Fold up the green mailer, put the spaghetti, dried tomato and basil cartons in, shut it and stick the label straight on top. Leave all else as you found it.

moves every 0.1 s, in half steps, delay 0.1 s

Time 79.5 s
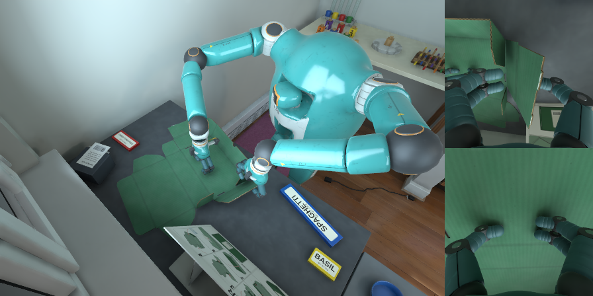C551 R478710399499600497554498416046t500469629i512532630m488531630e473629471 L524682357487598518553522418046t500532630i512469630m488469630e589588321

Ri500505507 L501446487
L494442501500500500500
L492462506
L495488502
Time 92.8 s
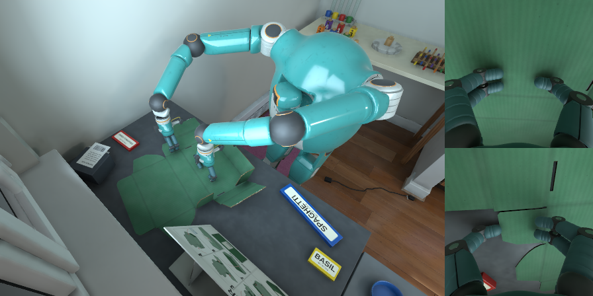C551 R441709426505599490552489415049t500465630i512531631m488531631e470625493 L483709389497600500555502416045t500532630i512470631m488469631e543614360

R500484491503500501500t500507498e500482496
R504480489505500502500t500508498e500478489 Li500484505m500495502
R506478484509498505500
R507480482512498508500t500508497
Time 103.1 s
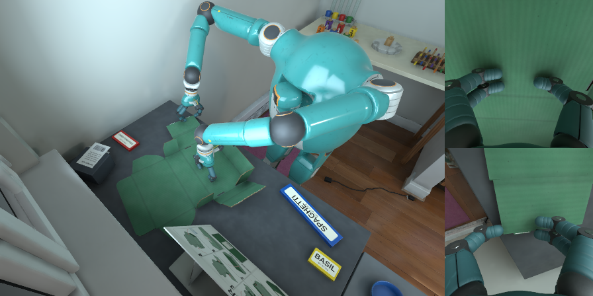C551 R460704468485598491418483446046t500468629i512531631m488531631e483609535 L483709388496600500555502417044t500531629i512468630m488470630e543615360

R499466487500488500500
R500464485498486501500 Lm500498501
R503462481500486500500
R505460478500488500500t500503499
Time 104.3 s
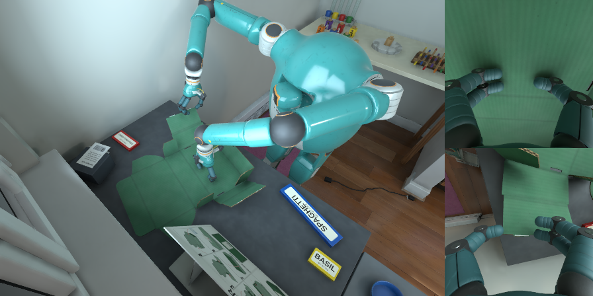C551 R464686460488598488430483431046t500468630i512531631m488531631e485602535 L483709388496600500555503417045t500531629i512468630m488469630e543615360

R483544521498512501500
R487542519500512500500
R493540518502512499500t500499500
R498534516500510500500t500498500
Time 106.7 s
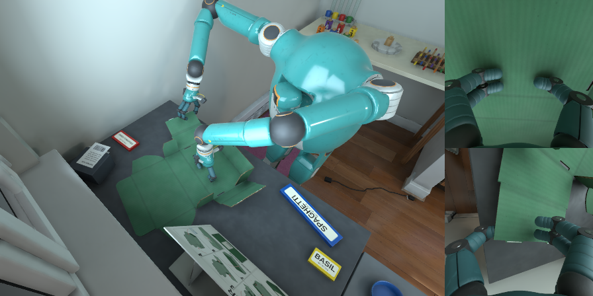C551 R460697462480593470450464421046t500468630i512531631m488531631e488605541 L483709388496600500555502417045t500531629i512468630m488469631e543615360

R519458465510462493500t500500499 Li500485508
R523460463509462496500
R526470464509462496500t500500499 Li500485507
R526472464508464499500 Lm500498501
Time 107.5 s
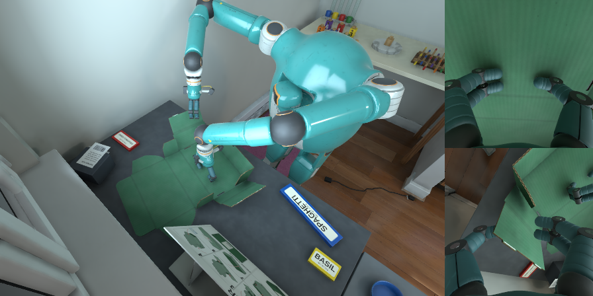C551 R472681447499597477499477403047t500467629i512531631m488531631e482602531 L483709388496600500555502417045t500531629i512468630m488469631e543615361

R530488458503462501500
R530492460503462501500
R529496461502462499500
R529500461499462498500t500501500e481502458
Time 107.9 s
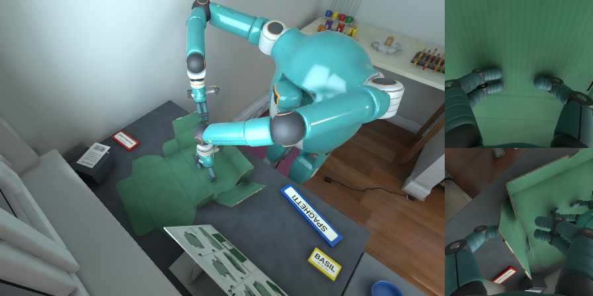C551 R479678439505598479527479406047t500467629i512531631m488531631e478603523 L483709388496600500555502417045t500531629i512468630m488469630e543615361

R529504463499464498500
R529510463500466500500 Lt500501503
R526516464500468500500t500501500
R525526467500468500500 L505536502
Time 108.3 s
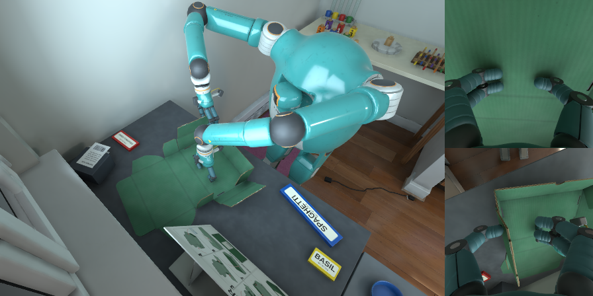C551 R486678431511598482551479417047t500468629i512531631m488531631e474604514 L483709388496600501555503417045t500532629i512469630m488469630e543615360

R519528474499472498500
R496508500
R466488528500500500500t500501501
R451484543500508500500
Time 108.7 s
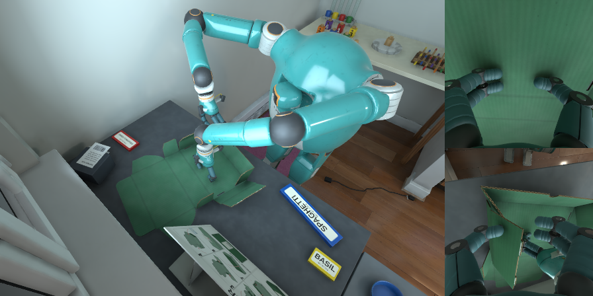C551 R490681427514598484566479428046t500468629i512531631m488531631e472607508 L483709388496600500555502417045t500531629i512468630m488469630e543615360

R449490547500510500500
R447498548500512500500
R447506548500512500500 Li500486508
R446516546501512497500
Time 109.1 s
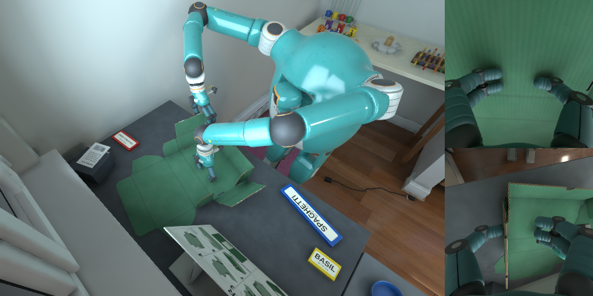C551 R480678437512598483561479424046t500469630i512531631m488531631e476604519 L483709388496600500555502417045t500531629i512468630m488469630e543615360

R447522543501512497500t500499500e515496533
R446524541500510500500e512496523 Lm500499502
R444518536501506502500
R454494529
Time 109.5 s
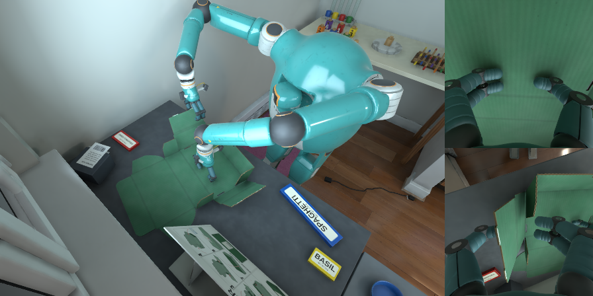C551 R469682447511598482554478419046t500468630i512531631m488531631e479604526 L483709388496600500555502417045t500531629i512468630m488469631e543615360

R470466522
R486446508
R497444497
R500464491 Lm500498501
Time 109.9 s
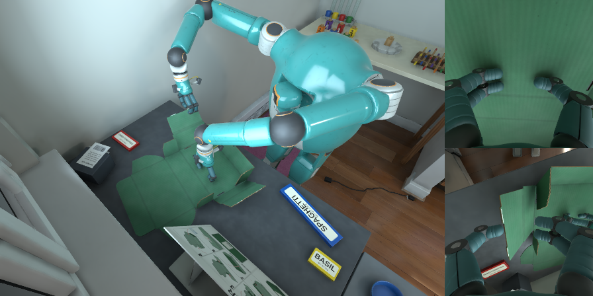C551 R463676452511598482554479418046t500468630i512531631m488531631e481601530 L483709388496600500555503417045t500531629i512469631m488469631e543615360

R498488495
hold
hold
R479518468503502501500t500503500i500496500m500496500 Li500485507
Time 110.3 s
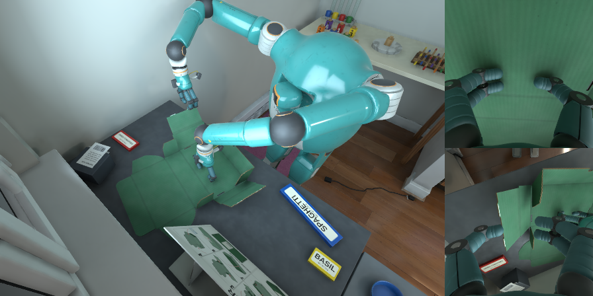C551 R463671451511598482554479418046t500468630i512531631m488531631e482600529 L483709388496600500555502417045t500531629i512469631m488469631e543615360

R461534436506502504500i500495500m500495500
R452542421509500505500t500505500i500495500m500495500e456524406
R450540422509500505500t500503499i500499499m500499499
R453538424509500505500t500506498i500497499m500497499
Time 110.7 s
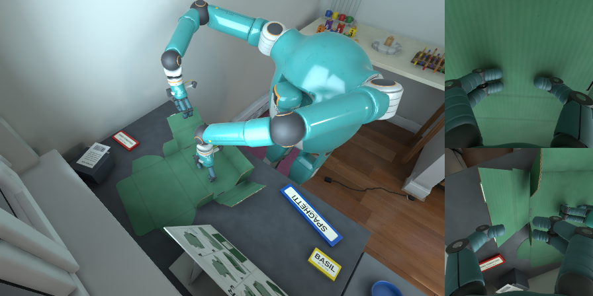C551 R457676440509599486553483417039t500471630i512527631m488527631e475604517 L483709388496600500555502417045t500531629i512469631m488469631e543615360

R454540426509500505500t500500499i500499500m500499500
R452538423508500508500t500502499i500496499m500496499
R453538424508500508500t500499501i500499501m500500501
R457534434507500506500t500501500i500498500m500498500
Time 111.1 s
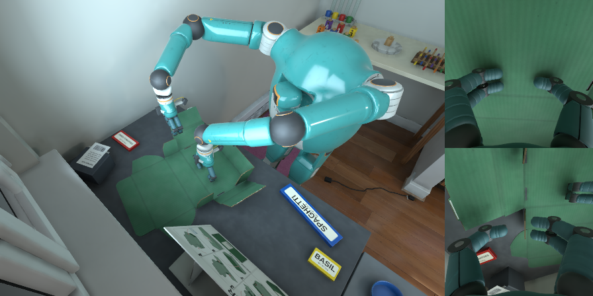C551 R447684424505600492554491416034t500474628i512525630m488525630e470610496 L483709388496600500555502417045t500531629i512469631m488469631e543615361

R464530444506500504500t500500501i500501501m500501501
R476518467 Lm500498500
hold
R496504500 Li500486506
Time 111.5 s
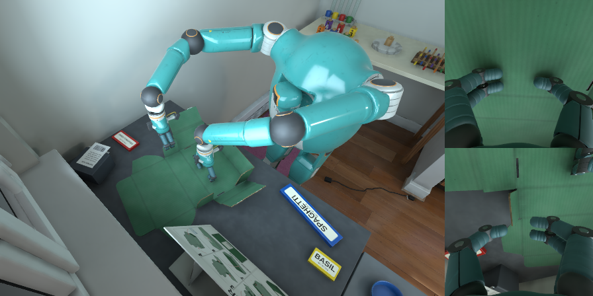C551 R441689413503600497554496416033t500474629i512524631m488524631e470616480 L483709388496600500555502417045t500531629i512468631m488469631e543615361

hold
hold
Lm500500501
R497510499t500505500i500495500m500495500
R497520499
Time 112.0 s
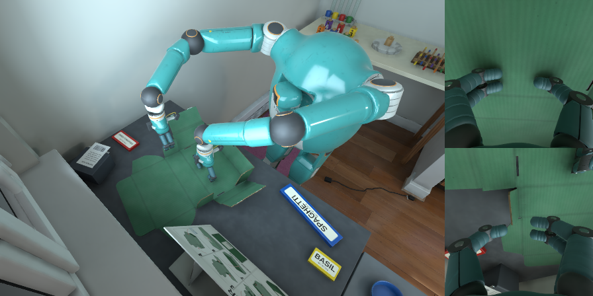C551 R441689413502600496554496416034t500474629i512525631m488525631e470616480 L483709388496600500555502417046t500531629i512468630m488468630e543615361

R497528499t500505500i500495500m500495500e500506496 Li500486507
R496532500t500503500i500495500m500495500 Lm500501501
R495530498t500502500i500495500m500495500
R497532499500500500500t500502500i500495500m500495500
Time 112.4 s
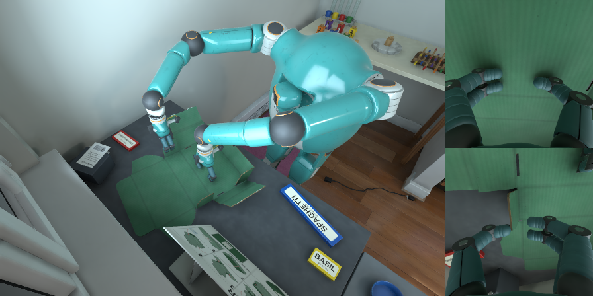C551 R441694413502600496554496416023t500479629i512519631m488519631e470617480 L483709388496600500555502417045t500531629i512468630m488468631e543615361

R497524499t500503500i500495500m500495500
R497514499t500504500i500495500m500495500 Li500486507
Rt500504500i500495500m500495500 Lm500501501
Rt500504500i500495500m500495500
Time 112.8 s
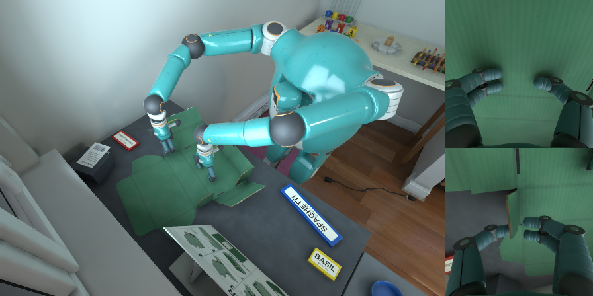C551 R441698413502600496554496416014t500482630i512514631m488513631e470620479 L483709388496600500555502417045t500531629i512469630m488468631e543615361

Rt500504500i500495500m500495500
Rt500504500i500495500m500495500 Lm500502501
Rt500505500i500495500m500495500
Rt500505500
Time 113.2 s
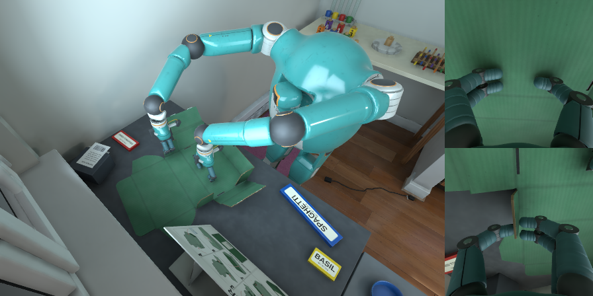C551 R441698413502600496554496416004t500487630i512508631m488508631e471620479 L483709388496600500555502417045t500531629i512469630m488468631e543615361

R500500500t500500499i500499499m500499499
R504494505t500504496i500496497m500496497
R510488509499500503500t500509492i500492494m500492494
R517484514493502510500t500513491i500490493m500490493
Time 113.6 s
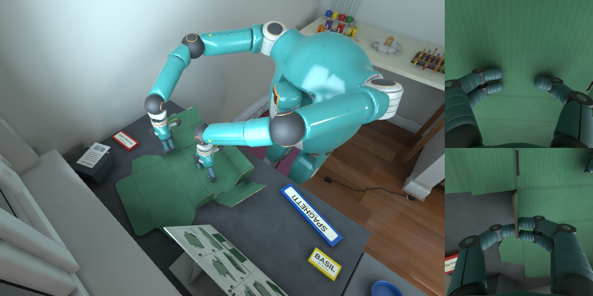C551 R441697413502600496554496416000t500488630i512506631m488506631e470619480 L483709388496600500555502417045t500531629i512469630m488468631e543615361

R523482518488502518500t500512492i500491494m500491494
R530484524486502522500t500512492i500490494m500490494
R536488528485502524500
R542494530484502527500m500490495
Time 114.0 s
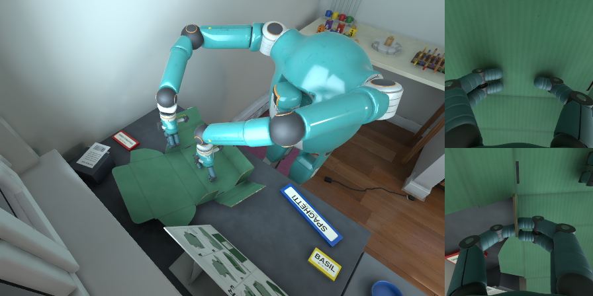C551 R446694416490599489554496416000t500490629i512505630m488505630e470614491 L483709389496600500555502416045t500531629i512469630m488468631e543614361

R542502530483502525500e506484558 Lm500502501
R542510530484502523500e507494550
R541516528488500516500e505504537 Lm500503500
R536522526494500507500
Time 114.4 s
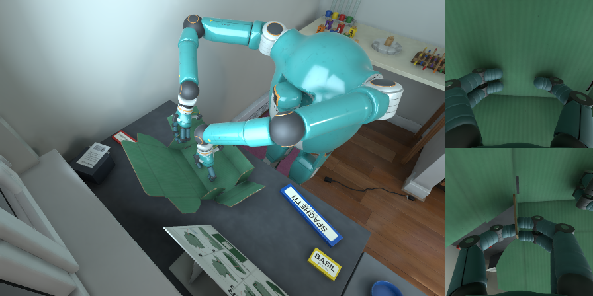C551 R454692421470592476554496416000t500490629i512504631m488505629e471611504 L483709389496600500554502416045t500531629i512469630m488469631e543615361

R529524522
R523526518502502499500
R521528517
R516528517 Lm500500501
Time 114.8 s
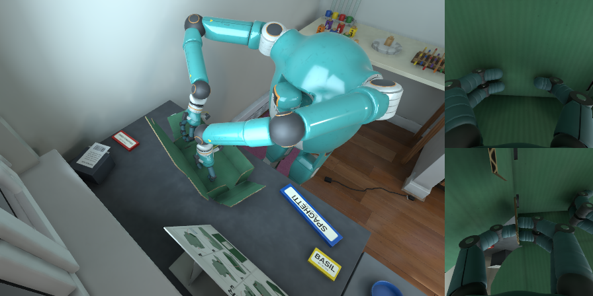C551 R460695425466590473554496416000t500490629i512504631m488505629e472613508 L483709389496600500554502416044t500531629i512468630m488471630e543615360

R510524513
R504518509
Lm500499500
hold
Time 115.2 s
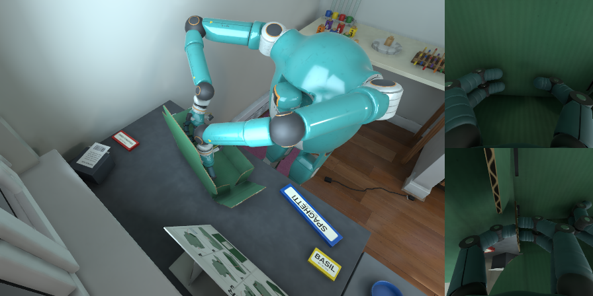C551 R463698427465590473555496416000t500490629i512505631m488505629e472614509 L483709389496600500554502416044t500531629i512468630m488471631e543615360

Ri500489492m500490496 Lm500498500
L504530500
L504520498m500498501
L502508499497500499500
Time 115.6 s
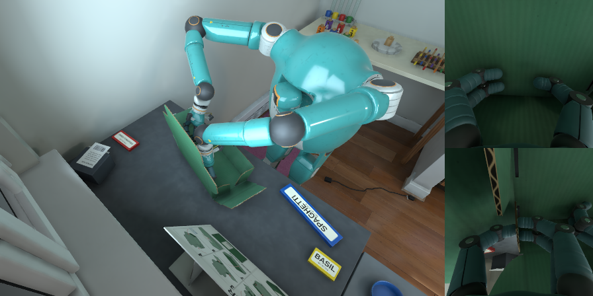C551 R463698427466590473555496416000t500490629i512504631m488505629e472614509 L483709389496600500554502416044t500531629i512468630m488470630e543615360

L502492499498500501500
L505474498t500502501i500489506m500500499
L512454488500500500500t500501499i500494502m500501499e512456484
R499510503 L525440472t500500498i500508496e526442464
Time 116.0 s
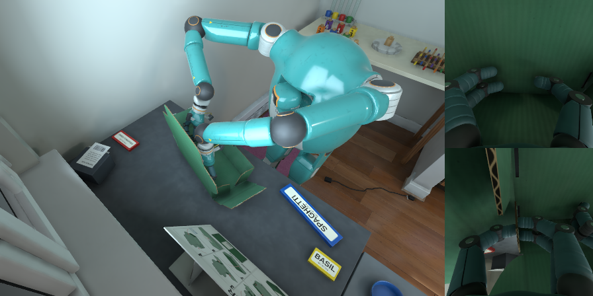C551 R463698427466590474555496416000t500490629i512505631m488505630e472614509 L484706388496600500554502416052t500532632i512457637m488468631e543612358

L541436455503500501500i500511494e542438446
L553440446504500500500i500511494e554442434
L555440441504500500500t500500501e562444433
L560452438504498500500t500500501e567456433
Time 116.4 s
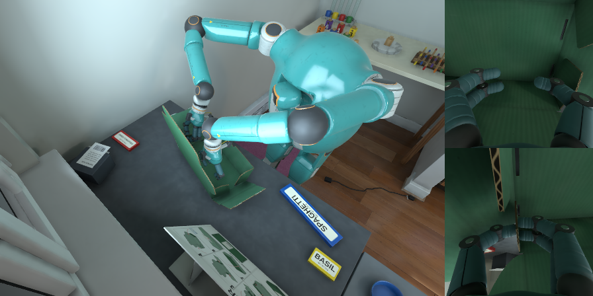C551 R463698427466590474554496416000t500490629i512505631m488505630e472614509 L491692380494600502554504416047t500532630i512466632m488469630e552598348

L561454436504498500500e573460437
L562458433504500500500t500500499e579466441
L563464430504500500500e582474444
L567472429504500500500e586482447
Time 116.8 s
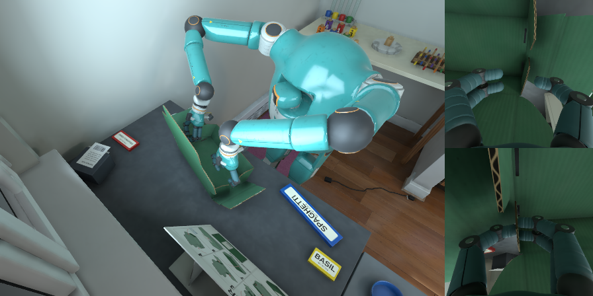C551 R463698427466590474554496416000t500490629i512505631m488505630e472614509 L505681366493600505555508417046t500532630i512469631m488469630e568589334

L569478428504500500500e590488451
L566480427505500502500e592492457
L568486426505500502500e593498463
Rt500511494i500488491 L570496425506500499500e588508467
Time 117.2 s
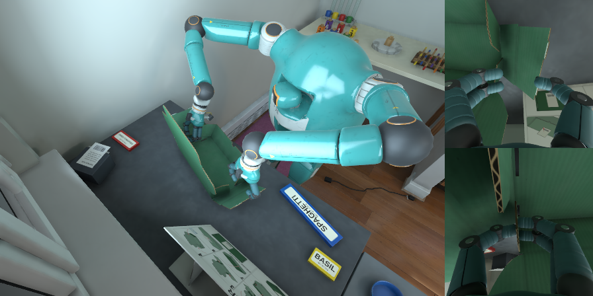C551 R463698427466590474554496416000t500490628i512505631m488505630e472614509 L519675351491599508554512417046t500532630i512469631m488469630e588585323

L568500426506500499500e589510474
L562514433504500500500e576516479
L547516444503500503500e560514487
L531534462
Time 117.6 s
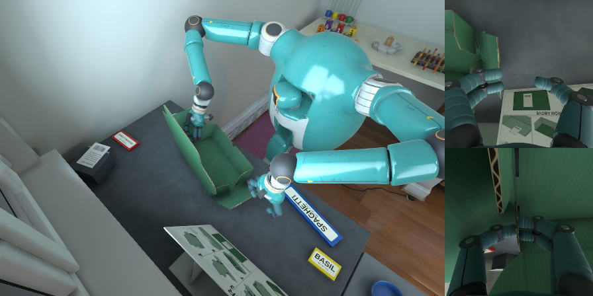C551 R463698427466590474554496416000t500490629i512505631m488505630e472614509 L534674335490599512554516418046t500532630i512469631m488469630e607587317

L514550478
L503562492
L498570501
L497572503e470528496
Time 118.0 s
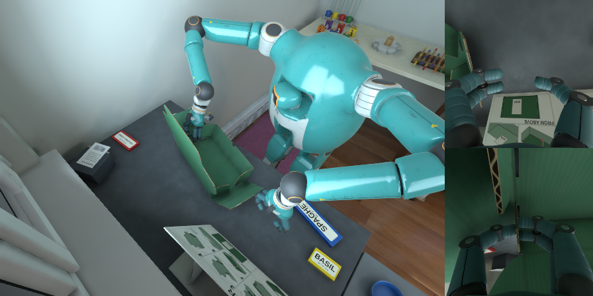C551 R463698427466590474554496416000t500490629i512505631m488505630e472614509 L539684330489599513554517418046t500532630i512469631m488469630e610592315

L497572503e472526497
L497554503e475526498
L498526501e487514499
hold
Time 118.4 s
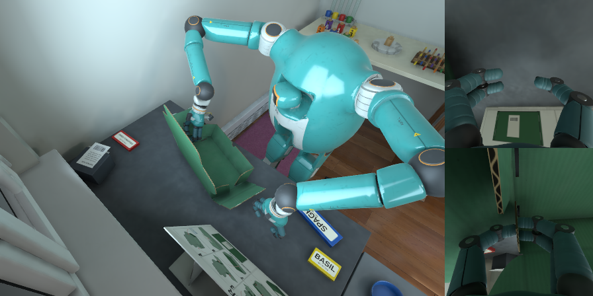C551 R463698427466590474554496416000t500490629i512505631m488505630e472614509 L538698330490599513554517418046t500532630i512469631m488469630e604598315

hold
hold
R499514503 L485502524503502501500
R502516504 L470498546
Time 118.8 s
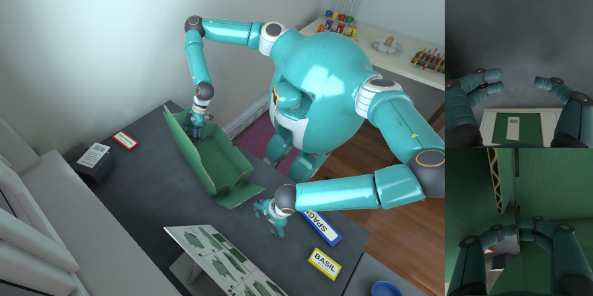C551 R463698427466590474554496416000t500490629i512505631m488505630e472614509 L538699330489599513554517418046t500532630i512469631m488469630e604598315

R502518505 L465482550502502499500
Ri500488490m500491497 L467464543e471476513
R502516504 L466462541
R502518504 L462466543
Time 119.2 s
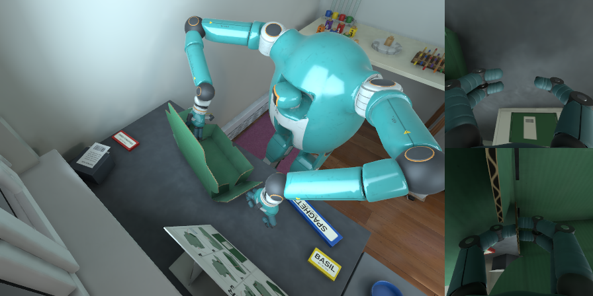C551 R464699427466590474554496416000t500490629i512505631m488505630e472614509 L532695340489598514553518417046t500532630i512469631m488469630e597596316

L461472546503500501500
R499512503 L462470548505500502500
L465472550506500504500
L465472550507500506500e475488513
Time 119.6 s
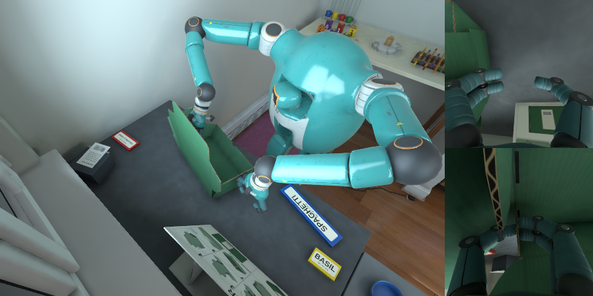C551 R464700428466590474554496416000t500490628i512505630m488505630e472615509 L524688350489598516553520417046t500532630i512469631m488469630e591593319

L465472550509500505500e473486514
L467474550508500503500
L468492551509500505500
L467510550510500507500
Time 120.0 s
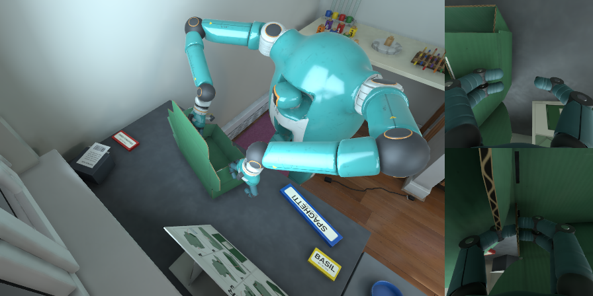C551 R464700428466590474554496416000t500490628i512505630m488505630e472615509 L517682361485597521552526419045t500532630i512470630m488470630e585591322

L467528550510500507500m500499501
L468532547509500505500
L477542537499500498500m500498501e451516524
L484546523488500492500i500498501
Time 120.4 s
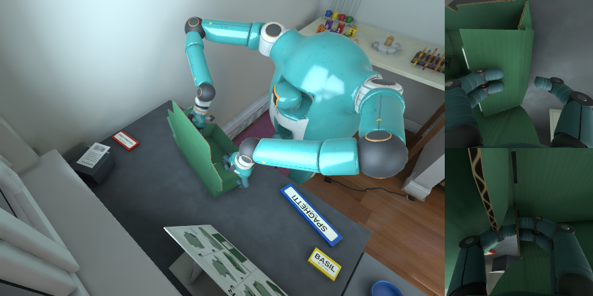C551 R464700428466590474554496416000t500490628i512505630m488505630e472615509 L510686371481594528551533421045t500532630i512470630m488471630e578596324

L492532512m500497501
L497518503495500498500m500496502
Li500496503m500494503
Rt500511495i500487489m500491495 Li500495503
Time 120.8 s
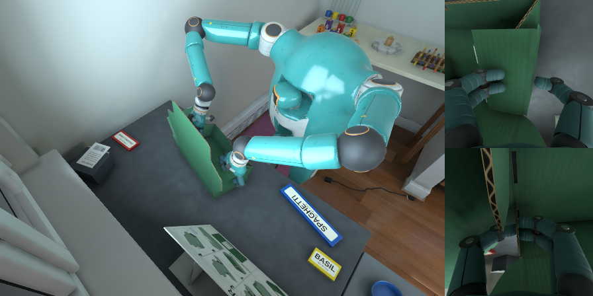C551 R464700428466590474554496416000t500490629i512505630m488505631e472615509 L508691374483596523552528419043t500532629i512472629m488472629e571596328

Li500495504m500493504
R497510503t500507497i500491493m500494497 Li500494504
R495508504t500502499i500498498m500498499 Lm500493504
R494506507t500499500i500501500m500501500 Li500494504m500493504
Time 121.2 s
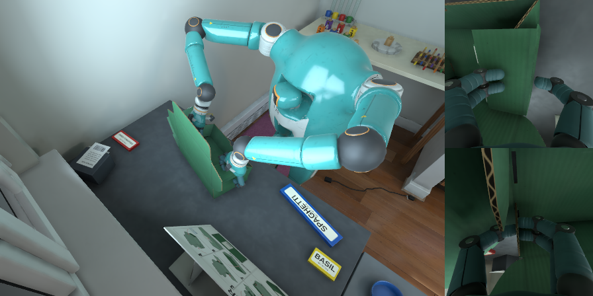C551 R464700428466590474554496416000t500490629i512505630m488505630e472615509 L508691374483596523552528419044t500532630i512471629m488471629e571596328

R495506509t500497500i500503500m500502500 Li500493504m500493504
R500504511501502497500t500496500i500504500m500503500
R509498516504500494500t500495500i500507500m500507500
R518492521505500491500t500487501i500515500m500516500 Li500496503
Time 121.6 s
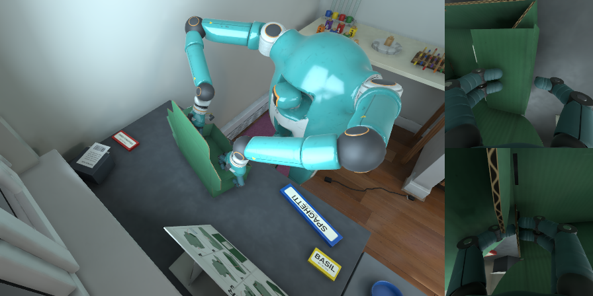C551 R464700429467591474554496416003t500487629i512507630m488507630e472615510 L507691374483596523552529419048t500532629i512468631m488467631e571596328

R526488528508500488500t500487501i500515500m500515500 Li500497503m500498502
R533486529511500484500t500491500i500512500m500512500
R533484525511500484500t500497500 Li500498502m500499501
R534486522510500487500 Lm500499501
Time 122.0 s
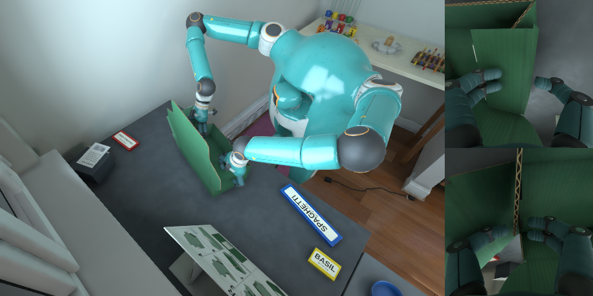C551 R470698435474594479553496416031t500474629i512522630m488522630e473612513 L507691374483596523552529419048t500532630i512467632m488466632e571596328

R532488523510500487500 Li500498502m500500501
R529490520508500488500
R516494511 Li500499501m500501500
hold
